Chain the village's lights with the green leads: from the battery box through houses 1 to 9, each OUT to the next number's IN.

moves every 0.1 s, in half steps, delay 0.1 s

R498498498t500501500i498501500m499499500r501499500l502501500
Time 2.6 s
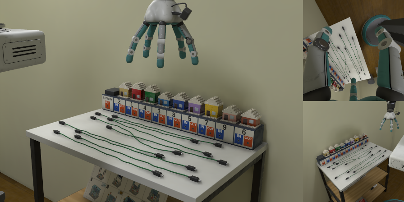C516 R509541489500600500408500539158t500410647i585472647m553573647r447573647l415472647e434414464

Rt500506501i492503502m495493502r505493502l508503502
Ri475508506m485479506r515479506l525508506
Rt500507500i475508505m485479505r515479505l525508505
Rt500507500i475508503m485479503r515479503l525508503
Rt500508500i475508500m488484500r515479500l519506500
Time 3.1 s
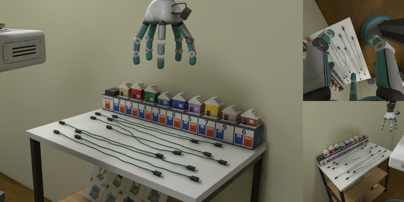C516 R509541489500600500408500539126t500418648i562480652m539553652r461553652l438480652e434414464

Rt500510500i475508498m491488498r515479498l514505498
Rt500512499i478507496m493491497r515479496l511503497
Ri484505496m494492497r515480494l509503497
Ri491503496m495492496r514481491l508503496
Rr513482490l506502497
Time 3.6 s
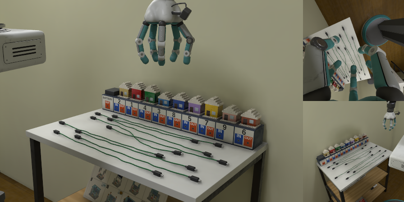C516 R509541489500600500408500539076t500434647i530490648m526536649r484522648l459487649e434414464

Rr513483488
Rr512484487
Rr511485485
Rr510486483
Rr509488482
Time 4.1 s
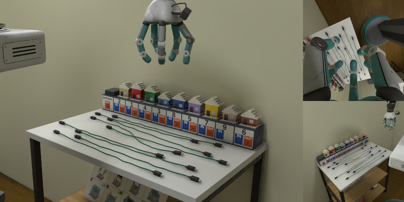C516 R509541489500600500408500539057t500434647i527491646m523531646r503497628l463488647e434414464

Rr508489481
Rr506491481
R498498498r504495485
Rr501498488
Rr500500491
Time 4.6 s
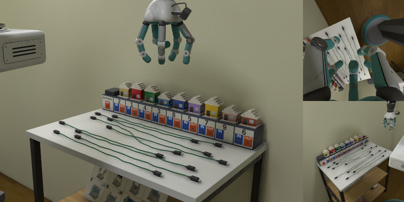C516 R509541489500600500408500539068t500434647i527491646m523531646r513483600l463488647e434414464

Rr500500493 B500500498
B502502488
B506505472
B509508455
B512510443
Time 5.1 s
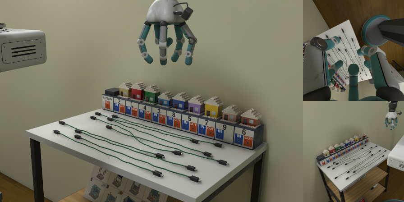C516 R511541484500600500410500544068t500434647i527491646m523531646r513483593l463488647e434414464

B512511438
B512510442
B509508453
B506505469
B502502487
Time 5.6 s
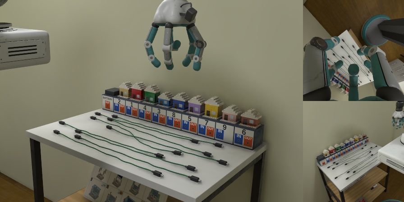C516 R515541469500600500421500561068t500434647i527491646m523531646r513483593l463488647e436414463

hold
hold
hold
hold
Rt500515500i490503501m492490501l512504501
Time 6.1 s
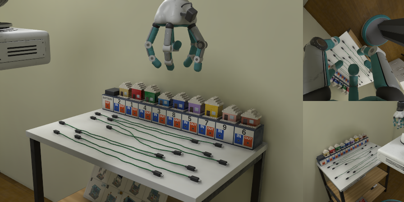C516 R515541468500600500421500562068t500434647i527491646m523531646r513483593l463488647e437414463

Rt500530501i485505497m493492502l510503502
Rt500516506i479507488m493491501l511503501
Rt500527499i479507488m492489499l513504499
Rt500537486i481506486
Rt500541479i483506484
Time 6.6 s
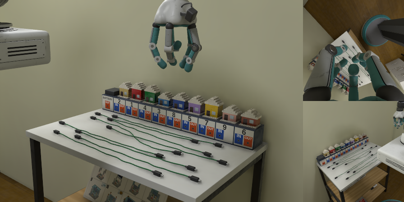C516 R515541468500600500421500562035t500468649i504499637m513519648r513483593l478493648e437414463

Rt500533478i484505483
Rt500526479i486504481
Rt500524479i487501481
Rt500522478i489497483
Rt500521471i490495485
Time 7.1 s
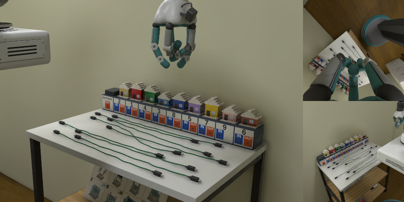C516 R515541468500600500421500562017t500509629i488513615m511515647r513482590l483494647e437414463

Rt500519471i491494485r499501503
R498498502t500518474i491494486
R496492517502506500500t500517474i491493485
R492486537506510501500
R489478560510516503500
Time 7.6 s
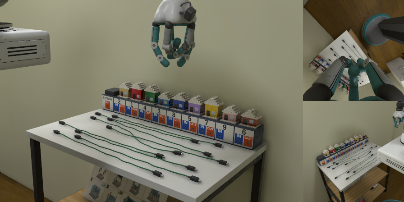C516 R515540470500600501423499564019t500512627i488514613m511515647r514482589l483494647e436414463

R487472578512522503500t500516473
R486470590514526502500
R485468594516526502500
R485468596518526502500t500516474i491493485
R485466596518526500500
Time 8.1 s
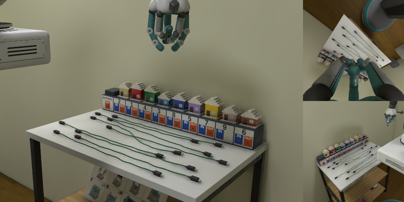C516 R512533493499599513438489578019t500512627i488514613m511515647r514482588l483494647e431412467

R485468596518526498500
R483468597518526498500
R483468595518528498500t500516473
R483466595516528498500
R485466596516526496500
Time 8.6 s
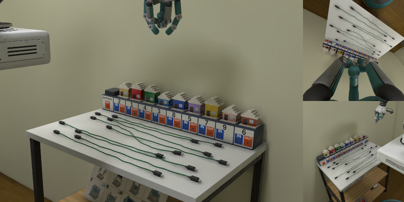C516 R508523523507596528461477589019t500512627i488514613m511515647r514482588l483494647e424410470

R485468596518526496500t500516475
R483468597518526496500
R483468597515526494500
R483468597515526492500t500516474
R483468595515526492500t500516473
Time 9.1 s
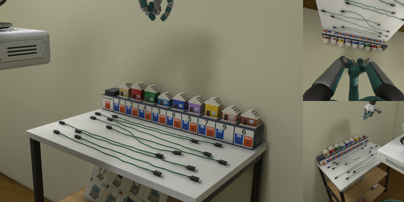C516 R504515550520590538482466592019t500512627i488514613m511515647r514482588l483494647e419410473

R484470586515524492500
R487474576513522492500
R491478557509516495500t500516475
R492486537506510497500i491493485
R498492516504506498500
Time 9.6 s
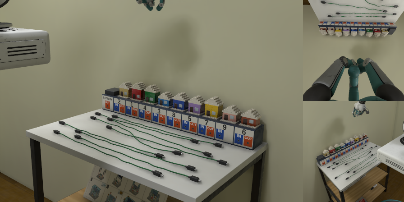C516 R501509569532585541496458591019t500512627i488514613m511515647r514482588l483494647e418410477

Rt500516474
R500498496t500516473
hold
hold
R500502496t500516475
R500508496e500510500
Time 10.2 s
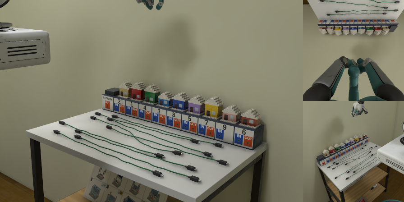C516 R501509570533585542496457590019t500512627i488514613m511515647r514482588l483494647e418410477

R500516496e500520500
R500524496t500516474e500530498
R500530498t500515473e500536500
R500538498e500540500
R500544496e502542502
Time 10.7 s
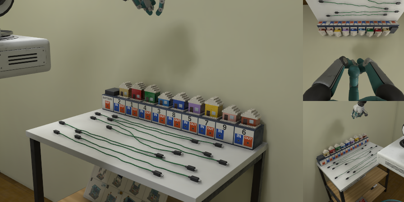C516 R501516570533585541496457590019t500512627i488514612m511515647r514482588l483494647e418418477

R500552496t500516475e504542504
R502548496e504542504
R500540496e502542500
R500536496t500516474e500542498
R500538496t500516473e500542500
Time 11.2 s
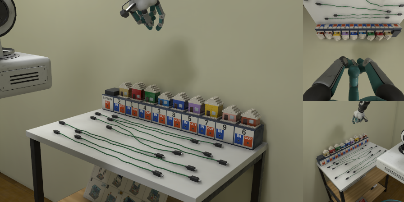C516 R501527570533585541496457590019t500512627i488513612m511515647r514482587l483494647e419427477

R500540498i491493485e500542500
R500542498e500542500
R500538498t500516475e500542500
R500540496e500542500
R500538496e500542500
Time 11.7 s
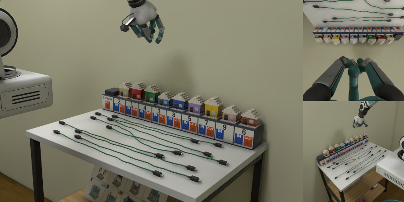C516 R501540570533585541496457590019t500512627i488513612m511515647r514482587l483494647e419441477

R500542496e500542500
R500540498t500515473e500542500
R500538496e500542500
R500536496e500540498
R500536496t500516475e500540500
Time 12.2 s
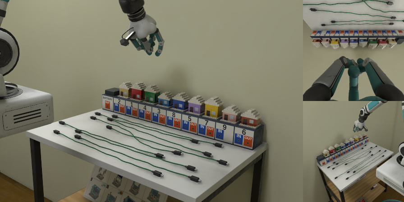C516 R501551570533585541496457590019t500512627i488513612m511515647r514482587l483494647e419452477

R500540498e502540502
R500540498e502540502
R500538498e500540500
R500536496t500515473e500540498
R500534496e500540498
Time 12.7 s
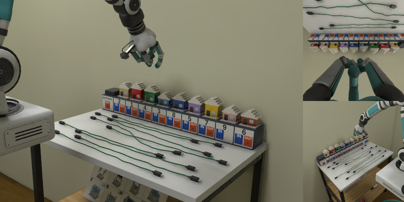C516 R501562570533585541496457590020t500513627i488513612m511515647r514482587l483494647e419463477

R500538496e500540500
R500540498t500516475e502542502
R500540498e500542500
R500538498e500542500
R500540498e500542500
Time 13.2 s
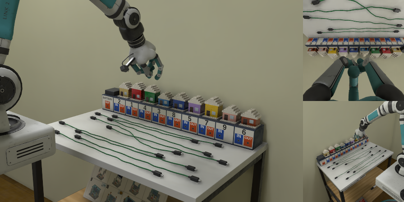C516 R501573570533585541496457590020t500512627i488513612m511515647r514482587l483494647e419474477

R500540498t500515473e500542500
R500538496e500542500
R500538496e500540498
R500538496t500516475e500540500
R500538498e500540500
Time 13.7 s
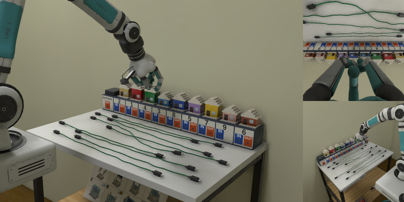C516 R501584569533585542496457590019t500512627i488513612m511515647r514482587l483494647e419485477

R500534498e500540498
R500528498e498540496
R500520498t500515473e498532496
R500512498e500518498
Re500506500
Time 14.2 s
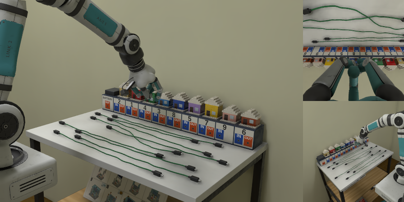C516 R501592570533585541496457590020t500512627i488513612m511515647r514482587l483494647e418493477

Rt500516475i492494485
hold
hold
R493506509500492500500
R484512522500482500500t500515474
R474518537500472500500t500515473
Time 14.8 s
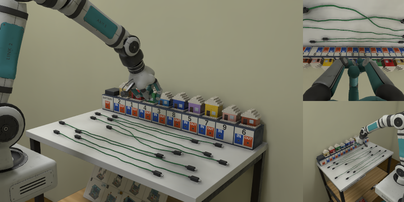C516 R499593572530585543491457590020t500513627i488513612m511515647r514482587l483494647e419494478

R466524552502464500500
R456530568502454500500t500516475
R449534577500448500500i492494485
R445538583500444502500
R444540589502440502500
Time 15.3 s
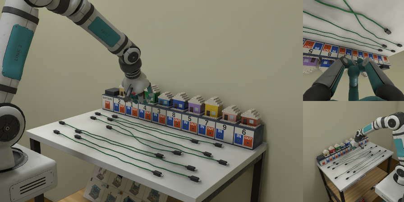C516 R487602591510585552455458578020t500513627i488513612m511515647r514482587l483494647e426498489

R444540591502438500500t500515474
R442540591502440500500t500515473
R442538589502440500500
R444538589500442500500t500515475
R449534580500448502500
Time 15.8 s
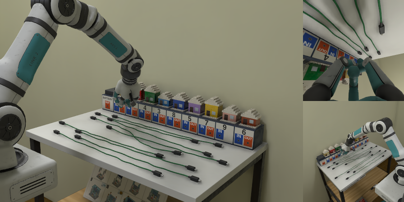C516 R471613616481585549420458543020t500512627i488512612m511515647r514481586l483494647e434512509

R458530567502456502500
R471520548502468500500
R479510531502478500500t500515474
R489502513t500516473
hold
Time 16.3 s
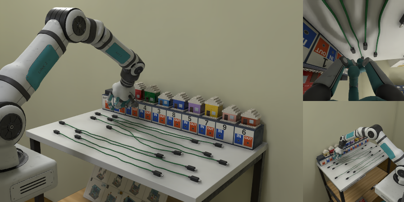C516 R463618628468585542412457520020t500512627i488512612m511515647r514481586l483494647e437522520

R502498498500500500500t500516475
hold
hold
R500498496
Rt500515474
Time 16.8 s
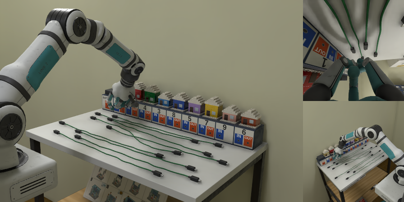C516 R463619628468585542412457520020t500513627i488512612m511515647r514481586l483494647e437523521

Rt500515473
hold
Rt500515475
R502498498i492494484
R504498496
hold
Rt500515474
Rt500515473
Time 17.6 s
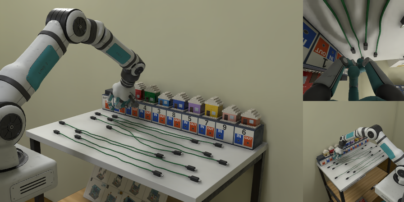C516 R464619628468585542412457520020t500513627i488512612m511515647r514481586l483494647e438523520

hold
R500500498t500516475i492495484
R498504500
R498506502
R498506502
R498506502t500515473
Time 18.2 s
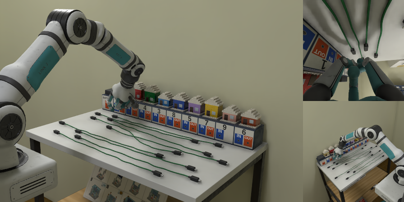C516 R463620629468585542412457520020t500513627i488512612m511515647r514481586l483494647e438524521

R498508500
R498508500t500515473
R498508502t500516475
R498508502
R498508500
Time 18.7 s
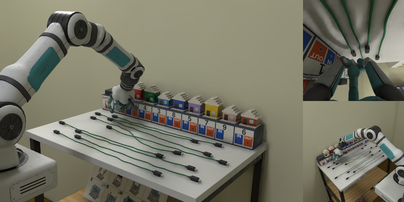C516 R463623630468585542412457520020t500513627i488512611m511515647r514481586l483494647e438525522

R498506500
R500506500t500515473
R500508500
R500508498
R500508498t500515475
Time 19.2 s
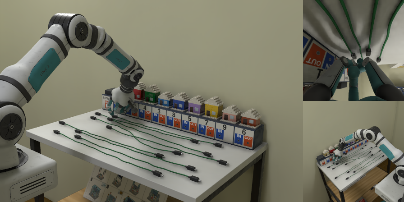C516 R462626630468585542412457520020t500513627i488512611m511515647r514481586l483494647e438527523

R502508498
R502510498
R500510498
R500508496t500515473
R500508496
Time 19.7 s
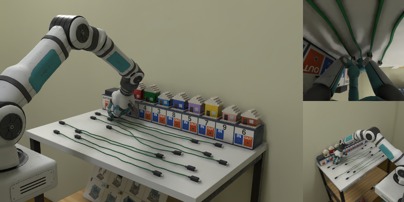C516 R462628630468585542412457520020t500513627i488512611m511515647r514481586l483494647e439528524

R500508498
R500498498t500516475l500499499
Rm502499499l500498499
Rl500497499
Rm502499499l500499500
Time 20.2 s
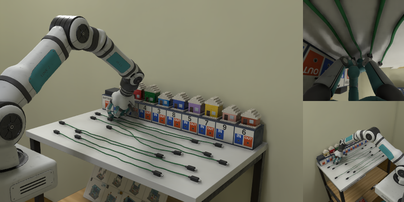C516 R462629630468585542412457520020t500513627i488512611m511515646r514481586l483494646e439528524

Rt500515473m502499500l500500501
Rm502499501l500501502
Rm501500502l499501502
Rt500515475m499501502l499501502
R500498498502500500500m498502502
Rm498503502l500500499
Rm499502501l501499498
Rt500515473m500501499l501498497
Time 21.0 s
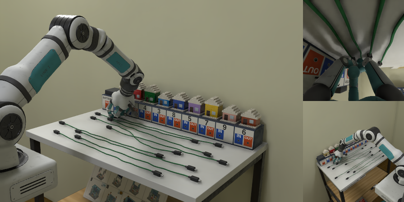C516 R462629630468585543412457519020t500513627i488512611m509516648r514481586l482495647e439528524

Rm502499497l500499499
R500496498m502498497
Rt500515475m501499499l499500501
Rm500500501
Rm500500501
hold
R500498498t500515473
hold
R500498498498500500500
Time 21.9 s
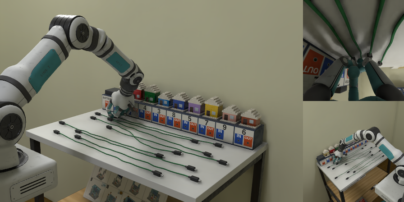C516 R462629630468585543412457520020t500512627i488512611m511515646r514481585l482494646e439528524

Rt500516475
hold
hold
Rm492489497l513505497
Rt500515473m487483487l520507487
Rm488483487l520507487
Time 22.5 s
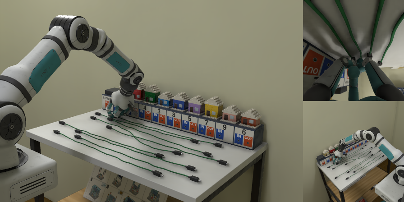C516 R462629630468585542412457520019t500513627i488512611m509513646r514481585l485495646e439528524

Rm487484486l519508486
Rt500515475m485485485l517512485
Rm484486485l517514485
hold
Rl516513486
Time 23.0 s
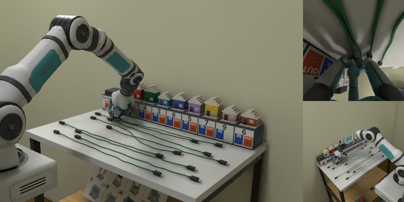C516 R462629630468585542412457520016t500513627i488512611m509508644r514481585l492493643e439528524

Rt500515473
hold
hold
hold
R500478498502506500500
R498458496502516500500
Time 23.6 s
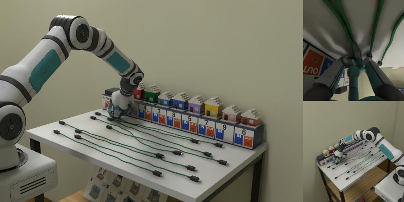C516 R462628630468585542412457520016t500513627i488511611m508508644r514481585l492494643e439528524

R490446499500530500500
R478452505500544500500
R465470514500554500500
R454490519502558502500
R454500519502554500500
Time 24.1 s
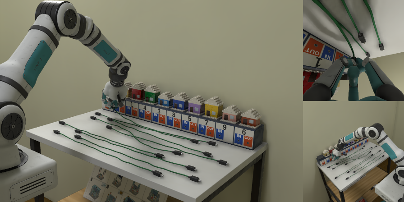C516 R456618634488584552428457554016t500513626i488511611m508508644r514481585l492494643e428516518

R462500517502548500500
R468498516502542500500
R471498513500536500500
R473498511500532500500
R475498511502530502500
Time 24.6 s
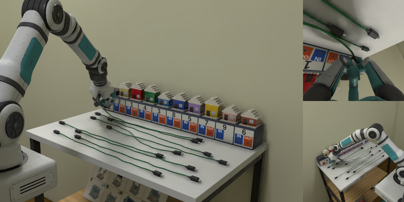C516 R448619638509584553452457576016t500513627i488512611m508508644r514481585l492494643e419515519

R475498511502530500500
R477498511502530500500
R475500513502530500500
R478502515500532500500
R482508522500534500500
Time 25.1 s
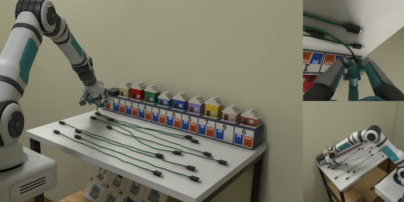C516 R442619642522583551472455585016t500513627i488511611m508508644r514481585l492494643e415516522

R491516527502534500500
R500522530502530500500
R507520525502522500500
R506512513502512500500
hold
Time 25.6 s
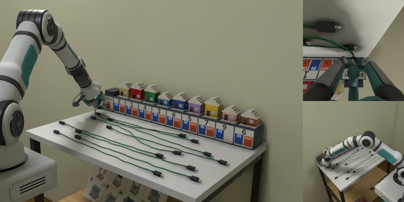C516 R441624649534583544495455589016t500513626i488511611m508508644r514481585l492494643e411525531

hold
R500496496500500500500
hold
hold
R507496505
R512494513
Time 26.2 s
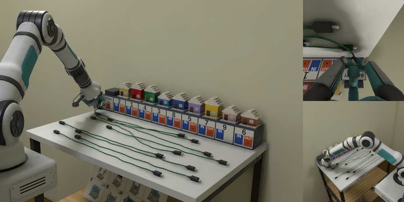C516 R441624649534583544495455589016t500513626i487511611m508508644r514481585l492494643e411525531

R512496515
R509496511
R509496509
R509496509
R511498509
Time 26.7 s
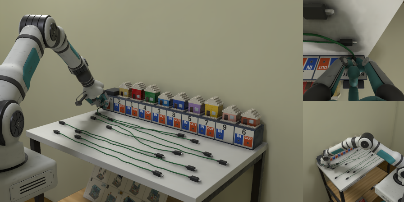C516 R444624653534583544495455589016t500513627i488511611m509508644r514481585l492493642e412529533

R511498511
R514500513
R514500514
R513500511
hold
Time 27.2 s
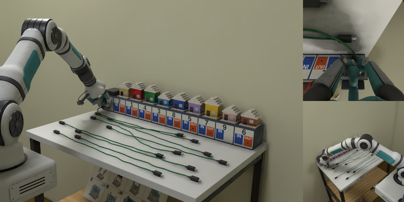C516 R445624656534583544495455589016t500513627i487511611m512504642r514481585l495489640e413531535

R506500499
R502500496
R502500496
hold
hold
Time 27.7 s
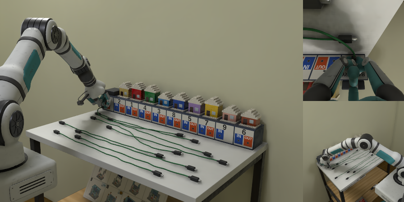C516 R445624655534583544495455589016t500513627i487511611m511505642r514481585l495490641e413531535

Rt500515475m496500496l498503499
Rt500515474m506508500l490497500
Rm506509500l490497500
Rt500515473m506509499l490496499
Rm502507501l491499503
Rt500515475m497503504l496504505
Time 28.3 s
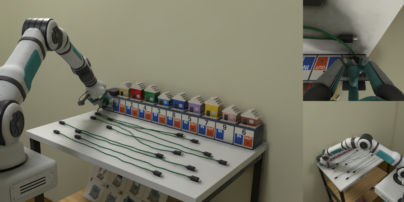C516 R446624655534583544495455589023t500513626i487511611m517515641r514481585l483487640e413531535

Rm494498502l502506503
Rm494497502l503505502
Rm497499502l502503502
Rt500515473
hold
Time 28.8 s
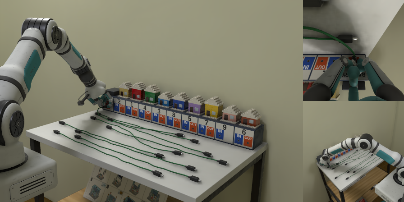C516 R446624655534583544495455589020t500513627i488511611m511514646r514481585l483493646e413531535

hold
R493498489496500502500t500515475l500501500
R484500480495500505500m499500500
R481500478
R486500480
R492500485t500515473
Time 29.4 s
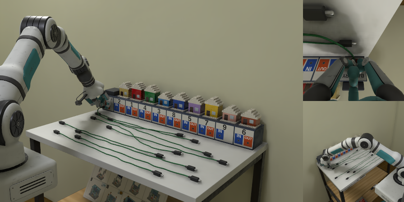C516 R443625652533585542496457590020t500513627i487511611m511515646r514481585l483494646e412529533

hold
R500498498
Rt500515475
Rm494491499l510503499
Rm493490498l512504498
